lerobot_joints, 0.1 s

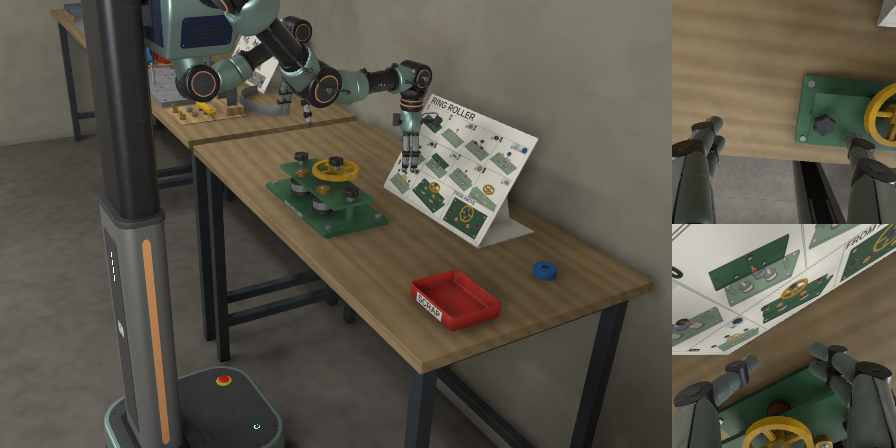R joints 37 -10 53 -8 -90 126, 599 -141 995, 0 0 -100, -50 -87 0, 55, tips 0 -37 145, 12 35 146, -12 35 146. L joints 7 -10 108 -11 -115 87, 441 195 1058, 0 0 -100, 0 -100 0, 126, tips 0 75 145, 12 -74 147, -12 -74 147. Torso joints 945. Base. Camera -505 -1539 1687, 48 76 -45, 85 -52 3
{"right_j1.pos": 36.9, "right_j2.pos": -10.4, "right_j3.pos": 52.7, "right_j4.pos": -8.4, "right_j5.pos": -89.8, "right_j6.pos": 126.4, "right_grip.pos": 44, "right_thumb_x.pos": 0.0, "right_thumb_y.pos": -37.0, "right_thumb_z.pos": 145.4, "right_index_x.pos": 11.5, "right_index_y.pos": 35.3, "right_index_z.pos": 146.3, "right_middle_x.pos": -11.5, "right_middle_y.pos": 35.3, "right_middle_z.pos": 146.3, "left_j1.pos": 7.4, "left_j2.pos": -9.9, "left_j3.pos": 108.3, "left_j4.pos": -10.9, "left_j5.pos": -115.4, "left_j6.pos": 86.6, "left_grip.pos": 100, "left_thumb_x.pos": 0.0, "left_thumb_y.pos": 75.2, "left_thumb_z.pos": 145.4, "left_index_x.pos": 11.5, "left_index_y.pos": -74.1, "left_index_z.pos": 146.5, "left_middle_x.pos": -11.5, "left_middle_y.pos": -74.1, "left_middle_z.pos": 146.5, "t1.pos": 945.0, "forward.pos": 0.0, "left.pos": 0.0, "turn_left.pos": 0.0}

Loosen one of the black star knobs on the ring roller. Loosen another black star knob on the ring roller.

{"right_j1.pos": 36.3, "right_j2.pos": -10.5, "right_j3.pos": 53.9, "right_j4.pos": -8.6, "right_j5.pos": -90.3, "right_j6.pos": 126.2, "right_grip.pos": 44, "right_thumb_x.pos": 0.0, "right_thumb_y.pos": -37.6, "right_thumb_z.pos": 145.2, "right_index_x.pos": 11.5, "right_index_y.pos": 36.5, "right_index_z.pos": 146.1, "right_middle_x.pos": -11.5, "right_middle_y.pos": 36.5, "right_middle_z.pos": 146.1, "left_j1.pos": 7.0, "left_j2.pos": -10.1, "left_j3.pos": 108.9, "left_j4.pos": -11.1, "left_j5.pos": -115.5, "left_j6.pos": 86.4, "left_grip.pos": 100, "left_thumb_x.pos": 0.0, "left_thumb_y.pos": 75.2, "left_thumb_z.pos": 145.4, "left_index_x.pos": 11.5, "left_index_y.pos": -74.1, "left_index_z.pos": 146.5, "left_middle_x.pos": -11.5, "left_middle_y.pos": -74.1, "left_middle_z.pos": 146.5, "t1.pos": 945.0, "forward.pos": -5.3, "left.pos": -0.1, "turn_left.pos": 0.0}
